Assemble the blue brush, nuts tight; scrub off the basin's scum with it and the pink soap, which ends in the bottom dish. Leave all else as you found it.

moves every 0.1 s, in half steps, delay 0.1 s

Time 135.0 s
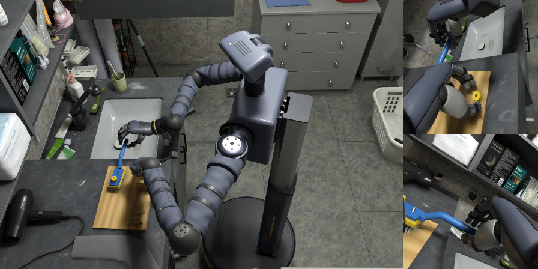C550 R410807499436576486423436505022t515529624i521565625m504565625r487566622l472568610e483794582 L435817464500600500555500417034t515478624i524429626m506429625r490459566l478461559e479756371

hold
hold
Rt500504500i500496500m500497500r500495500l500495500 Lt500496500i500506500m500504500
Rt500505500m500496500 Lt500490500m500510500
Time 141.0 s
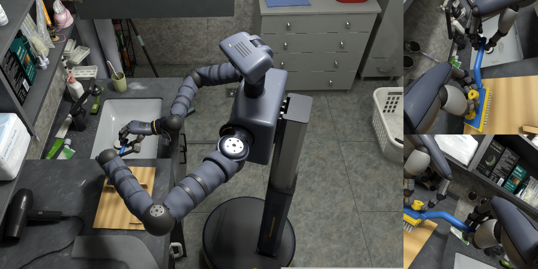C550 R410807499436576487423436506010t516534625i521560626m504559625r487558622l472556610e483795582 L404808469500600500538500408014t515468624i524440625m506438625r490457556l478458551e460751383

L501498503500590500500t499492498
L501500503500602500500i499501499
L501500503500614500500t499493498i499500499m500504498
L501500503500618500500t499494498r500500501
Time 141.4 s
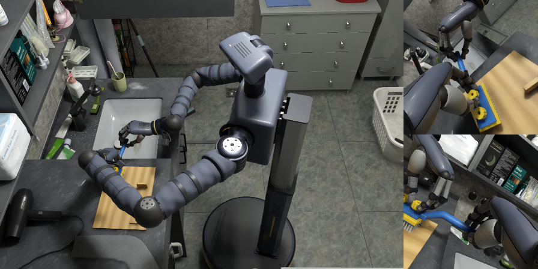C550 R410807499436576487423436506011t515534625i521560625m504559625r487558622l472556610e483795582 L404808469500600500470500405014t515469624i524440625m506439625r490457556l478458551e452755391

L501500503500618500500l501501501e442502594
L504498501500618500500t499490497i500502500
L504498501497618501500t499487496i500503499m500505498e456490597
L501500503497618501500t499485495i500505499m500506497r500500499l500499499e466474590
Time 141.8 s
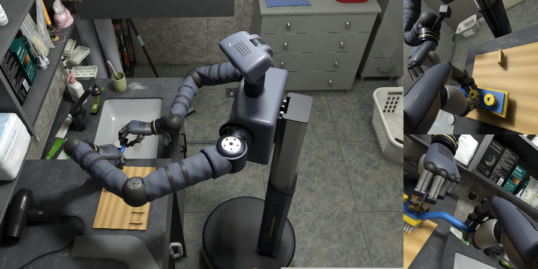C550 R410807499436576487423436506011t515534625i521559625m504559625r487558622l472556610e483794582 L404808469500600501408500461014t516469624i524440625m506439625r490457557l479459552e440756410

L499498502497618501500e476452581
L499498502497618501500t498486496i499504499e485448567
L502498501497604501500t498487496m499507497e494448549
L503496499497562501500
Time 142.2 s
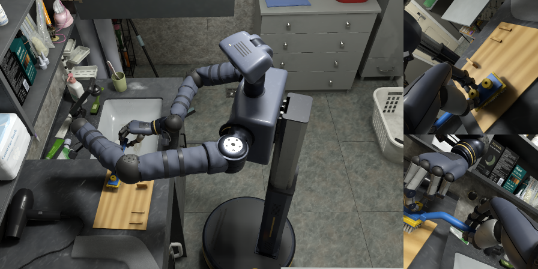C550 R410807499436576487423436506011t515534625i521559625m504559625r487558622l472556610e483794582 L404808469500600501410500543013t516467624i524439625m506438625r490457556l478458551e435748426

hold
L499498497497504501500t497489496
hold
hold
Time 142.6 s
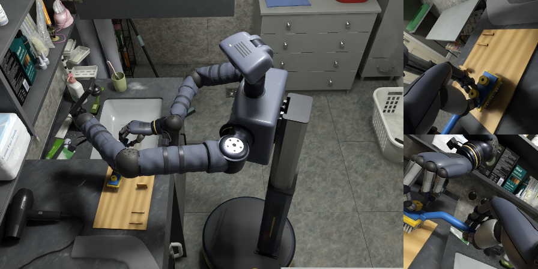C550 R410807499436576487423436506011t515534625i521559625m504559625r487558622l472556610e483795582 L404808469501600501419500558013t516467624i524439625m506438625r490457556l478458551e435745429

hold
Lt498492498i500503499m500505498
Lt500498500i500501500m500501500
Lt500501500i500499500m500499500
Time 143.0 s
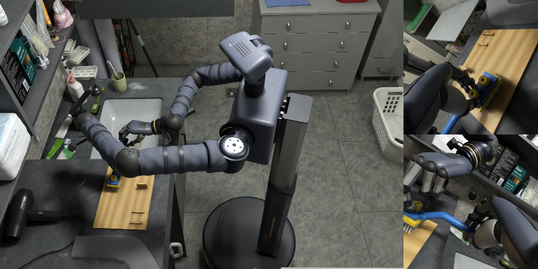C550 R410807499436576487423436506011t515534625i521559625m504559625r487558622l472556610e483795582 L404808469501600501419500558014t516467624i524439625m506438625r490457556l478458551e435745429

Lt500502500i500497500m500498500
Lt499503500m500497500
hold
Lt500501500m500499500
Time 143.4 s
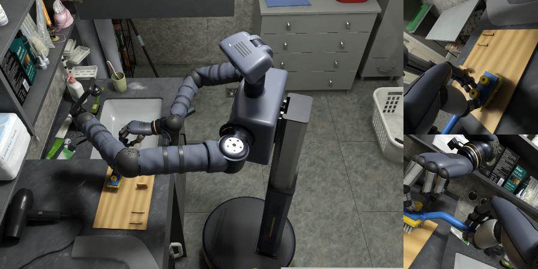C550 R410807499436576486423436505011t515534625i521559625m504559625r487558622l472556610e483795582 L404808469500600500419500558019t516470624i524436625m506435626r490457556l478458551e435744429

hold
L498500499500486500500i500499500r500501502l500501501
L500496500500442500500t499501500l500502504e503504486
L501494498500402500500r500502506l500501503
Rt502520493 L501494498500386500500i499499500e513510445
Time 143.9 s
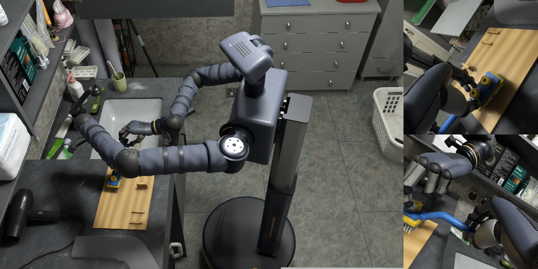C550 R410807499436576486423436506011t515534625i521559625m504559625r487558622l472556610e483795582 L404808469500600500410500543021t516471624i524435625m506435626r490458558l478459552e435745428

L501498498500384500500r500501504l501500502
L501498498500382500500t500501500r500500502l500500502e529500417
L503500499500382500500r500500502
L502498501502382501500r500500502l500500502e549494403
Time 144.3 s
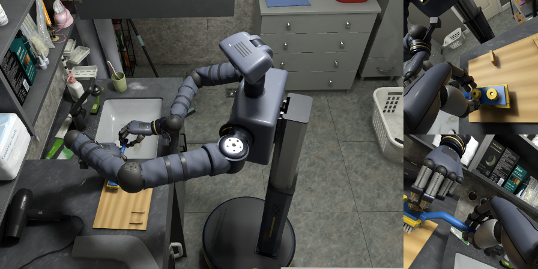C550 R410807499436576486423436505011t515534625i521559625m504559625r487558622l472556610e483794582 L404807469499600499408499461022t515471624i523434625m506435626r490460563l478460555e439746415

L502498501502382501500r500500502
L500498500502382501500m501500500r500500502l500500502e563492410
L502500501502386501500
L502498501504400501500l500500501e555484441
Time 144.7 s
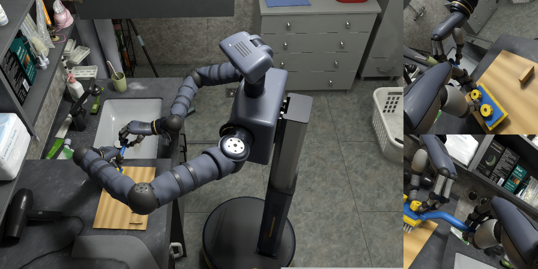C550 R410807499436576486423436505011t515534625i521559625m504559625r487558622l472556610e483794582 L404807469500600498470498405023t515472624i523434625m506435626r490460565l478460557e450745395

L502498501504414501500l501501502
L501498503502422501500
L501500503502428501500l501501501
L501500503500434500500
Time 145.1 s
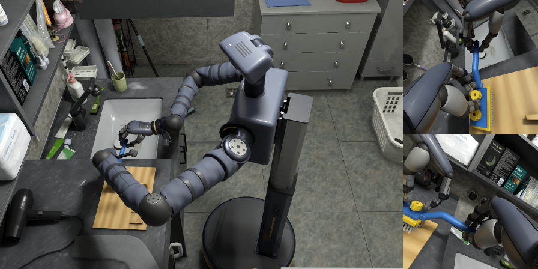C550 R410807499436576486423436505011t515534625i521559625m504559625r487558622l472556610e483794582 L404807469500600500536500407023t515472624i523434625m507435626r490460566l479460559e459741386

L501500503500434500500e506502494
L501500503500430500500e497526497
L500500500500426500500e489536502
L498500499500422500500e479534512
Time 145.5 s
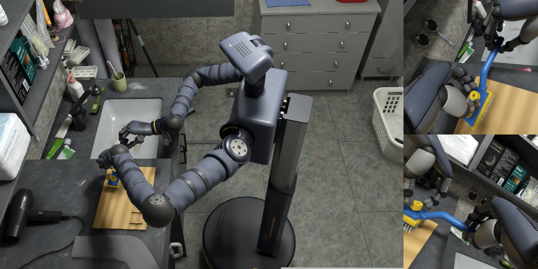C550 R411807499436576486423436506011t515534625i521559625m504559625r487558622l472556610e483795582 L405807469500600500576500435023t515472624i523434625m507435626r490460566l479461559e461742384

L497504501500412500500e464526530
L497508501500400500500i500501500m500501500
L497508501497420501500t500496500i500505500m500505500
L499504502497460501500
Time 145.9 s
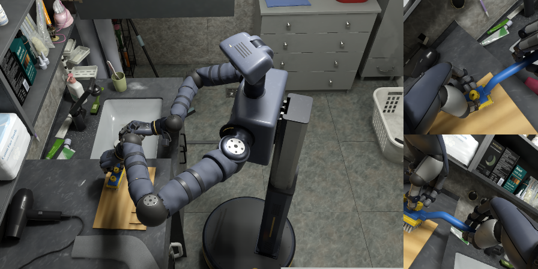C550 R411807499436576487423436506011t515534625i521559625m504559625r487558622l472556610e482795582 L404808469500600501600500494023t515472624i523434625m507435626r490460566l479461559e454747390

Lt500496500
Lt500499500i500501500
Lt501489497i500504498m499506497r500500498l500500499
Lt502481494i499509497m499510495r500500497l500500497
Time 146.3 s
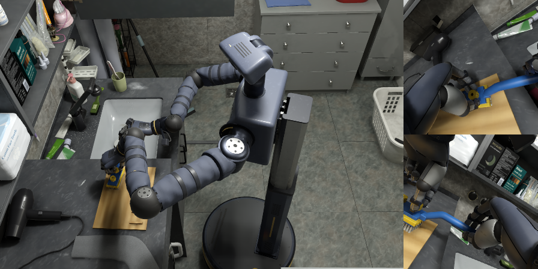C550 R410807499436576486423436506011t516534625i521559625m504559625r487558622l472556610e482795582 L404808469499600500599501511017t515470624i523439625m507438626r490460566l479461559e450747394

L499500502500528500500t502480493m499510495
L501500503501572498500t501485495i499507498m500509496r500500497
L503498499500596500500t500488496i499505498m500508497r500500497l501499498e552502442
L501498496502592501500t500487496i499506498l501499498
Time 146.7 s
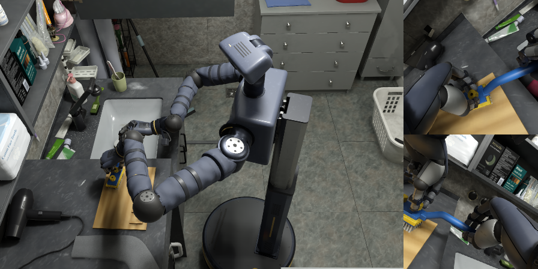C550 R410807499436576486423436506011t516534625i521559625m504559625r487557622l472556610e482795582 L404809470500600500599500487013t516468624i524440625m506439625r490460563l479461557e454748390

L501498498502584501500t500486495m499509497r500500497l501499498
L499498502502580501500t500485495l500500498
L499498504502576501500r500499497l500500498
L499498502502574501500l500500498
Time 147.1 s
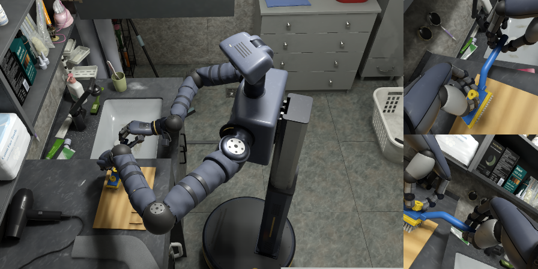C550 R410807499436576486423436505011t516534625i521559625m504559625r487557622l472556610e483795582 L404809469500600500572499430013t516468624i524441625m506439625r490460560l479460554e461749383

L500498500500576500500t500487496m500508496r500499498l500499498
L500500500500580500500r499499498
L502500501502586501500i499505499m500507497
L502498501502596501500t499487496r499499499l500499499
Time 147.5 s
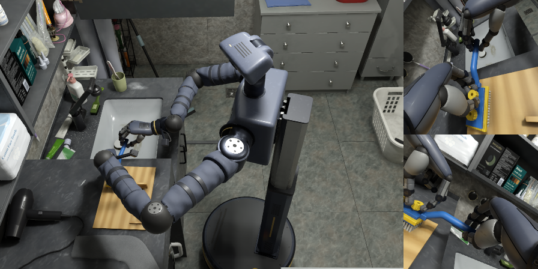C550 R410807499436576487423436506011t516534625i521559625m504559625r487557622l472556610e483795582 L404809469500600499524499403013t516468624i524441625m506439625r490459557l479459552e458751386

L501498503500608500500
L501500503500616500500t499488496r500499499
L501500503500618500500t499489497i499504499e438502593
L501498503499618502500i499503499m500506498
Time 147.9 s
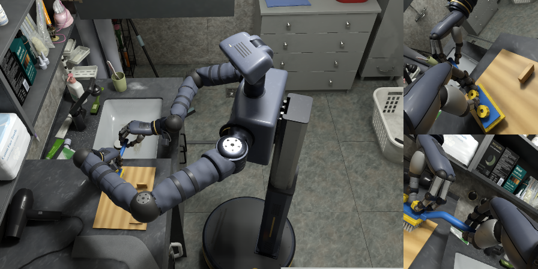C550 R410807499436576487423436506011t516534625i521559625m504559625r487557622l472556610e483795582 L404809469500600500450500413013t516469624i523441625m506440625r490458556l478458551e447755398

L501498503497618501500t499489497m500505498r500499500
L502500501497618501500t498489497e459496594
L501500503497618501500t498490497i500502499m500504498e470476585
L501498503497618501500e481458572
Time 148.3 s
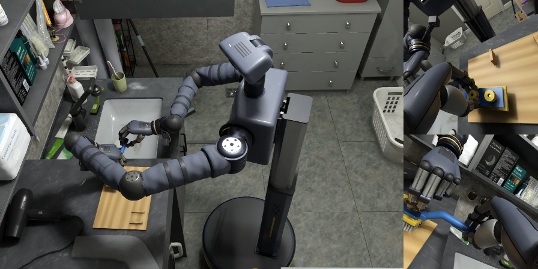C550 R410807499436576487423436506011t515534625i521559625m504559625r487557622l472556610e483794582 L404809469500600501402500481014t516469624i523441625m506440625r490457556l478458551e437754417

L501498503497618501500e490448558
L500498500497584501500t498489497i499504499m499505498
L500498500497538501500t498488496i499505498m499507497
L501498498497510501500i499506498
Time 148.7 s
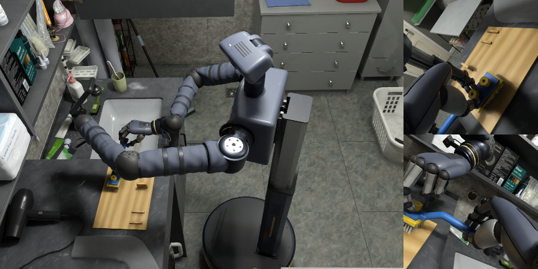C550 R410807500436576487423436506011t515534625i521559625m504559625r487558622l472556610e483794582 L404809469500600501416500555014t516468624i524440625m507439626r490457556l478458551e435746428

Lm500508497
Lt498488496m500508496
L499498502t498487496m500509496
Lt498488496m499508496
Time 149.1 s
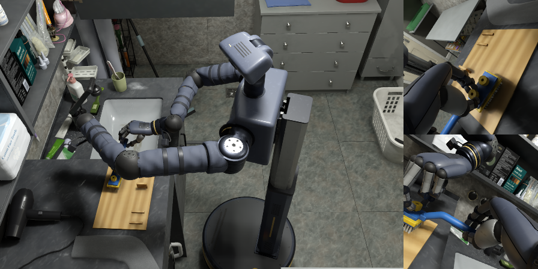C550 R410807499436576487423436506011t515534625i521559625m504559625r487558622l472556610e483794582 L404809469501600501419500558014t516468624i524440625m507439626r490457556l478458551e435746429

Lt499495499i499503500m500504499
Lt500501500i500499500m500499500
Lt500502500i500498500m500498500
Lt500503500i500497500m500497500
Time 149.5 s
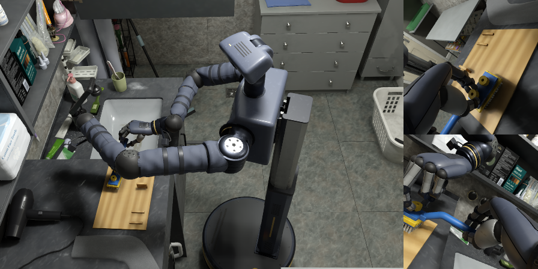C550 R410807499436576487423436506011t515534625i521559625m504559625r487558622l472556610e483794582 L404809469501600501419500558015t516469624i524439626m507438626r490457556l478458551e435746429

Li500498500
hold
Lt500499500
L499500497499498502500
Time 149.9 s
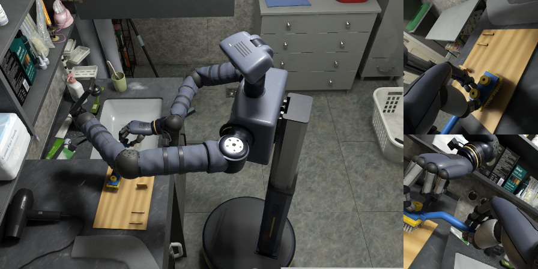C550 R410807499436576486423436505011t515534625i521559625m504559625r487558622l472556610e483794582 L404808469500600500419500558021t516471624i524436625m507435626r490457556l478458551e435746429

L501498498500466500500t500499500i500499500m500498500r500501501l500501501e503496492
L500492500500420500500t499501500r500501502
L500492500500392500500m500499499r500502506l501502505
L501496498500384500500i500499500r500500505l500501504e518508436
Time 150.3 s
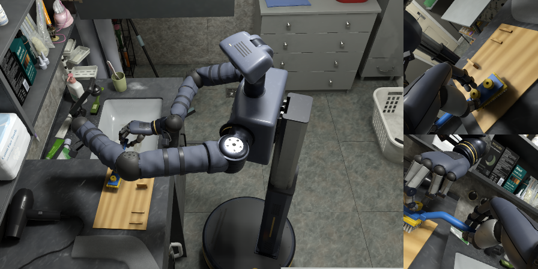C550 R411807499436576486423436506011t515534625i521559625m504559625r487558622l472556610e483795582 L404807469499600500403499524021t516471624i524435625m507434626r490458557l478459552e435746427

L501498498500382500500r500501503l500501503
L500498500502382501500r500500502l500500502e536498411
Rt501519494i499486495 L502498501502382501500r500500502
L502498501502382501500r500500502l501500502e553492404
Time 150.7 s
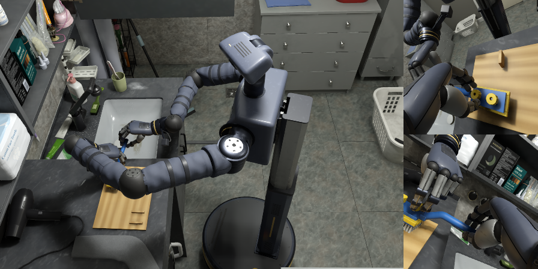C550 R410807499436576486423436505011t515534625i521559625m504559625r487558622l472556610e483795582 L404807469499600499419499442022t515471624i524435625m507434625r490459562l478460556e440747412

L500498500502384501500r500500502
L501500498502384501500t500501500r500500502l500500502
L502500501502394501500e561488430
L503498503504408501500r500501501
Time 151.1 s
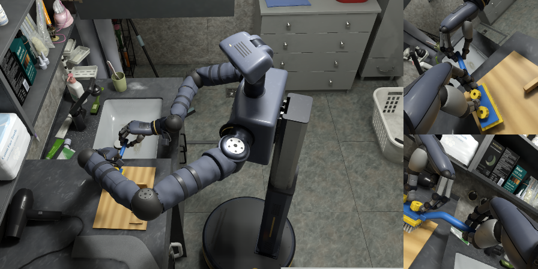C550 R410807499436576486423436505011t515534625i521559625m504559625r487558622l472556610e483794582 L404807469500600499490499400023t515472624i524435625m507434625r490459564l478460558e452746393

L501498503502418501500r500501501l501501501
L501498503502424501500
L501498503502430501500
L502500501500434500500e509498493
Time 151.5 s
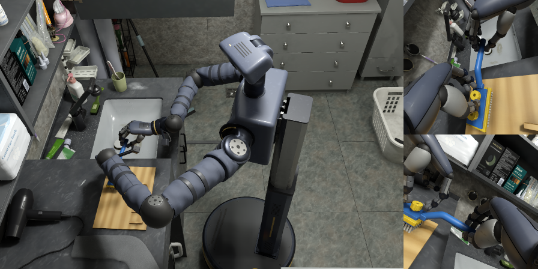C550 R410807499436576486423436506011t515534625i521559625m504559625r487557622l472556610e483795582 L404807469500600500548500412023t515472624i524435625m507434625r490460566l479461559e460742385

L502500501500432500500e501516496
L499500502500424500500e490530503
L497500501500420500500e481532510
L498502499498414499500e468532525
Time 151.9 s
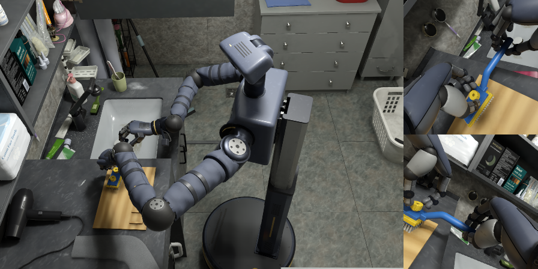C550 R410807499436576486423436506011t515534625i521559625m504559625r487557622l472556610e483795582 L404807469500600500585500448023t515472624i524435625m507434625r490460566l479461559e460745384

L498508499498402499500
L499510502499408502500t500496500i500505500m500504500
L499504504499446502500
Lm500504500
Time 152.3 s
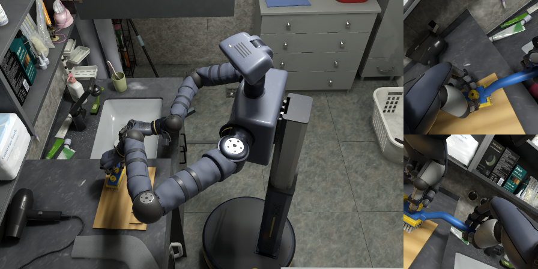C550 R410807499436576486423436506011t515534625i521559625m504559625r487557622l472556610e482795582 L404808469499600501600501508020t515471624i524437626m507436625r490460566l479461559e452749392

Lt500501500i500501500m500501500
Lt501492498i499504499m499504499r500500499l500500499
Lt502481494i498509497m499508497r500500497l500500498
L500502500498518499500t502475490i498513495m499511494l501500497
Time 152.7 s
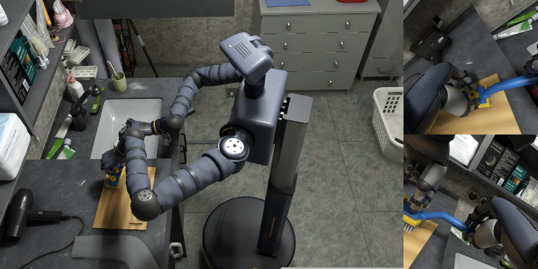C550 R410807499436576486423436505011t515534625i521559625m504559625r487557622l472556610e482795582 L404808469500600500599500511015t515469624i524439625m506438625r490460565l479461559e450749394

L500500500498558499500t502478492i498511496m500510495r500500497
L503500499500590500500t501481493i498511496m500510496r500500497l501499497e548508447
L501500496502596501500
L501500498502588501500t500483494i498510497r500500497l500500498e535496468
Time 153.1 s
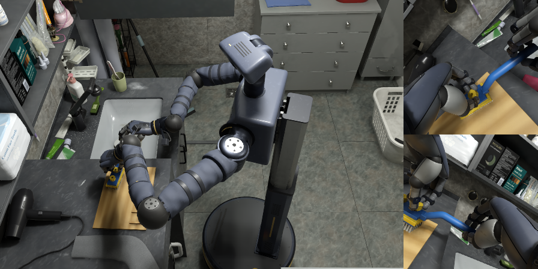C550 R410807499436576486423436506011t515534625i521559625m504559625r487557622l472556610e483795582 L404809469500600499594500466012t516467623i523441625m506438625r490460561l479461556e456750388

L500498500502582501500t500484495i499509497m500509497r500500497l500500498
L499498502502578501500t500485495i499508497m500508497l500500498
L497500501502576501500t499487496m500507497r500499498l500499498
L498500499502576501500t499488496i499506498r500499498
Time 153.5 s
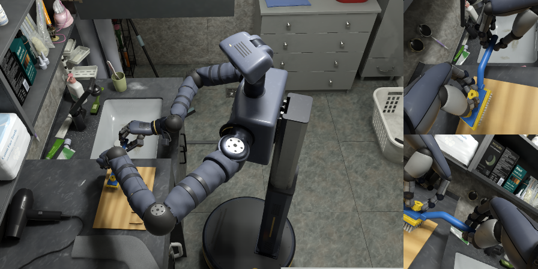C550 R410807499436576486423436506011t515534625i521559625m504559625r487557622l472556610e483795582 L404809469500600499559499419012t516467624i524441625m507439625r490460558l479460553e461750383

L500500500502578501500t499489497i499505499m499506498l500499499e478502520
L500498500500580500500t500489497r499499499l500499499
L499498502500586500500
L499500502500600500500t500489497r499499499l500499499
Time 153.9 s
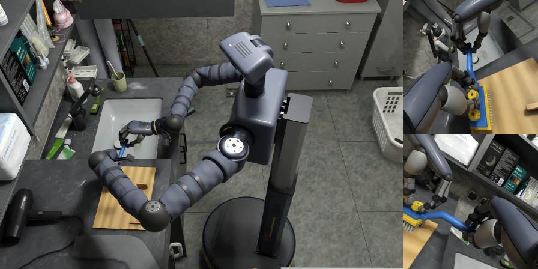C550 R410807499436576487423436506011t515534625i521559625m504559625r487557622l472556610e483795582 L404808469500600499506499400013t515468624i524441625m506438625r490459557l478459552e457751386

L499500502500612500500t500490497i499504498m500505497r500499499e440508574
L501500503500618500500t500491498i499503499m501504498r500498499
L501500503500618500500t500492498e441500596
L501500503500618500500t499490497
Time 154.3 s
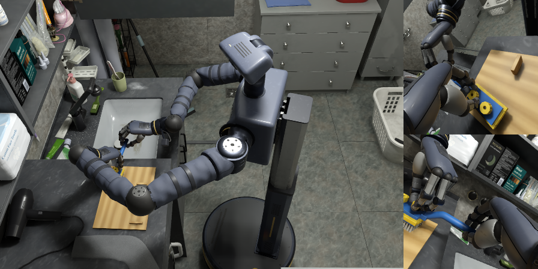C550 R410807499436576487423436506011t515534625i521559625m504559625r487557622l472556610e483795582 L404809469500600500431500427014t516469624i524441625m506439625r490457556l478458551e445753401

L501500503497618501500e458492596
L501500503497618501500
L501500503497618501500e478476575
L501500503497618501500e486456563
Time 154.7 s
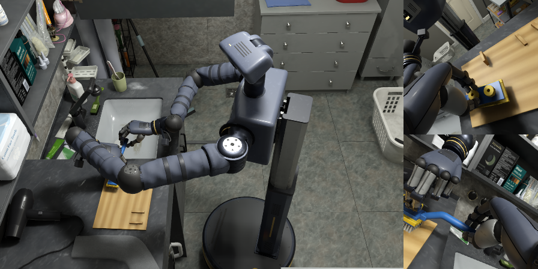C550 R410807499436576487423436506011t515533625i520559625m504559625r487557622l472556610e483795582 L404809469500600501400500505014t516469624i524441625m507439625r490457556l478458551e437753420

L500498500497600501500e493458544
L500498500497556501500
L500500500497520501500t498490497i499505498m499505498
Li499506498
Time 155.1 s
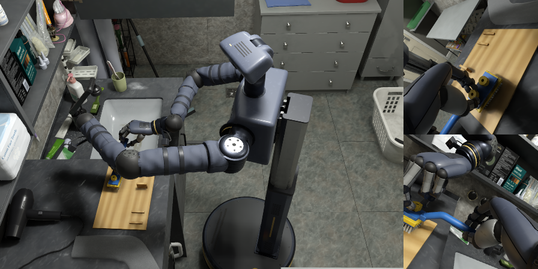C550 R411807499436576487423436506011t515533625i520559625m504559625r487558622l472556610e483795582 L404808469500600500418500558014t516468624i524440626m507438625r490457556l478458551e435746429

hold
Lt498489497m500506498
Lt499493498i499504499m500504498
Lt500499500i500501500m500501500
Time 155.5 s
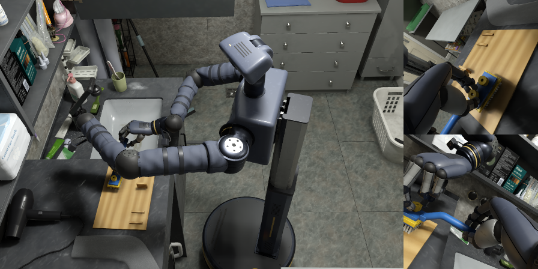C550 R410807499436576487423436506011t515533625i520559625m504559625r487558622l472556610e483795582 L404808469501600500419500559013t516468624i524440625m506438625r490457556l478458551e435746429

Lt500502500i500499500m500499500
Lt500503500i500498500m500498500
Lt500503500i500497500m500497500
hold
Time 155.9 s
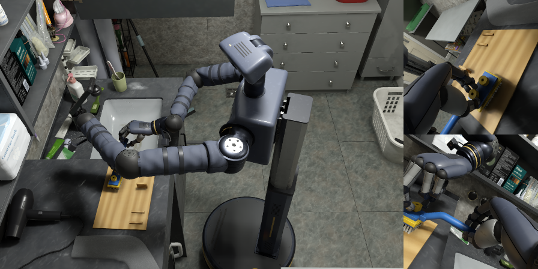C550 R410807499436576486423436506011t515533625i521559625m504559625r487558622l472556610e483795582 L404808469500600500419500559018t516470624i524438626m506436625r490457556l478458551e435746429

Lt499500500m500499500
Li500499500
L500498500500482500500t499500500i499498500r500501502l500501501
L500492500500438500500t500501500r500502506l501502505e503502484
Rt501520493m501497499r500498499 L501492498500400500500r500502504l500502504e508504465
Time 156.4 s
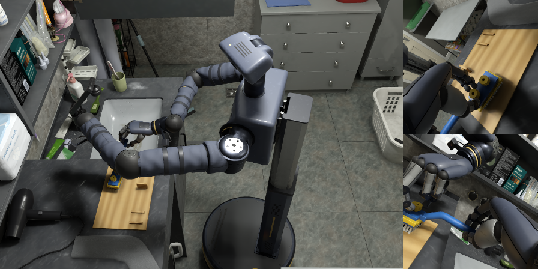C550 R410807499436576486423436506011t515533625i521559625m504559625r487558622l472556610e483795582 L404808469500600500416500555021t515471624i524436626m506435625r490457556l478458551e435746429

L499494497500384500500r500502506l501502506e515506444
L501498498502382501500r500501505
L500498500502382501500r500501505l501500504e530504415
L500498500502382501500r500500502l500500502
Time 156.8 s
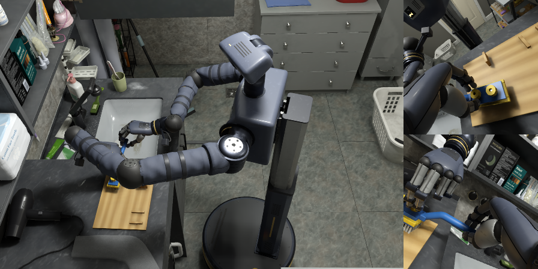C550 R410807499436576486423436506011t515533625i521559625m505559625r487558622l472556610e483795582 L404807469499600499402499479022t515472624i523434626m506435625r490460563l479461557e437747418

L500498500502382501500r500500501e551496401
L503498499503382499500
L503498499502382501500e563492412
L502500501502388501500
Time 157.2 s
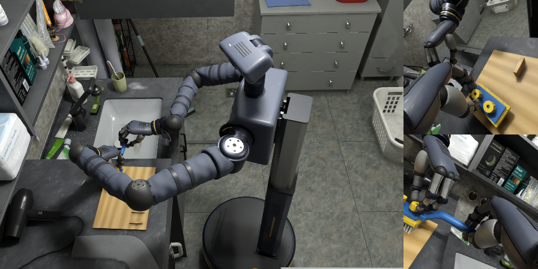C550 R410807499436576486423436506011t515533625i521559625m505559625r487558622l472556610e483794582 L404807469500600499452499412022t515472624i523434626m506435625r490460566l478461559e447747399

L501498503502402501500
L501498503502414501500e541480461
L499498502501422503500
L501498503502428501500
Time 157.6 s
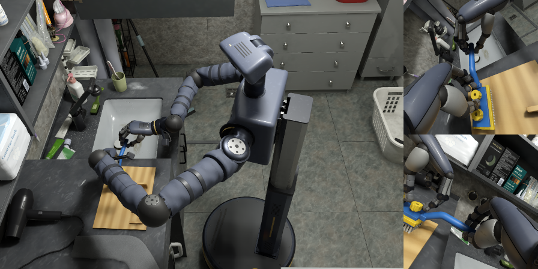C550 R410807499436576486423436506011t515534625i521559625m505559625r487558622l472556610e483795582 L404807469500600499524499403022t515472624i523434626m506435625r490460566l478461559e458744387

L503500503502432501500e512496491
L502500501500434500500e504512495
L500500500500428500500e496526499
L498500499500422500500e484536509
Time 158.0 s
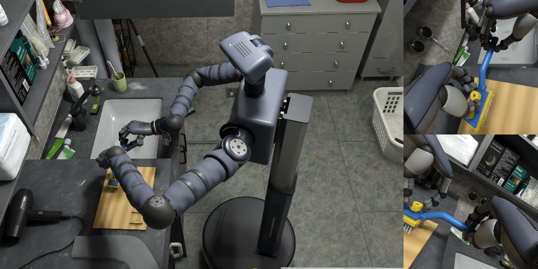C550 R411807499436576486423436506011t515534625i521559625m505559625r487558622l472556610e483795582 L405807469500600500568500427022t515472624i523434626m506435625r490460566l478461559e461743384

L497500501500418500500e471540522
L497506501500406500500
L499510502500400500500t500498501i500505500m500504500
L499506502499430502500t500496501m500505500
